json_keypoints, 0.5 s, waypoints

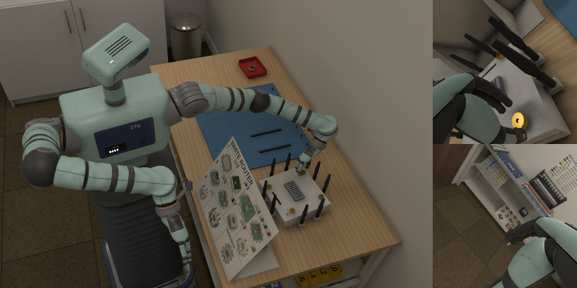R 477 42 348, 0 0 -100, 100 0 0, 81, tips 13 -10 103, 18 89 104, 3 90 105. L 208 655 77, 10 3 -100, -30 95 0, 33, tips 13 -16 105, 18 -62 105, 4 -62 105. Base. Camera 1029 -122 1405, -61 28 -74, 40 92 2
{"right": {"points": [476.8, 41.4, 468.4, 426.6, 41.5, 348.4, 527.2, 41.5, 348.4], "thumb": [12.6, -10.3, 103.3], "index": [17.8, 89.0, 104.3], "middle": [3.4, 89.6, 105.3]}, "left": {"points": [196.6, 652.3, 196.7, 200.1, 680.7, 77.2, 216.1, 630.3, 77.4], "thumb": [13.2, -16.5, 104.8], "index": [18.0, -62.0, 105.5], "middle": [3.6, -62.1, 105.2]}, "base": [0.0, 0.0, 0.000]}

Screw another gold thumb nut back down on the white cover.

{"right": {"points": [476.5, 41.1, 468.5, 426.2, 41.2, 348.5, 526.8, 41.3, 348.5]}, "left": {"points": [300.8, 553.6, 213.0, 286.3, 577.8, 93.3, 327.9, 544.4, 93.5], "thumb": [13.5, -15.9, 104.7], "index": [17.9, -62.0, 105.4], "middle": [3.6, -61.4, 105.1]}, "base": [0.1, 0.0, 0.000]}
